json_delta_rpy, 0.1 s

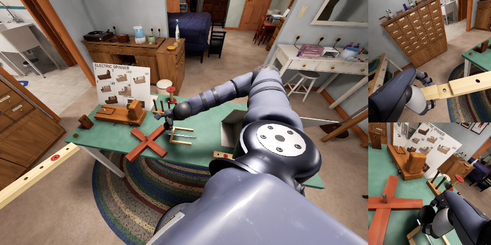R 485 -294 108, 6 16 -98, 94 -35 0, 26, tips 15 18 124, 15 73 125, 6 45 63, -10 42 56, -22 42 50. L 480 341 267, 12 -22 -97, -87 -50 0, 29, tips 9 -23 124, 24 -65 125, 8 -68 125, -10 -43 56, -22 -42 51. Base. Head -44 50. Camera 106 -53 654, 46 -45 -77, -69 -72 0

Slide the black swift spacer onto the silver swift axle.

{"right": {"position": {"x": 8.8, "y": 21.9, "z": 3.9}, "grip": 0.11}, "left": {"grip": 0.14}}
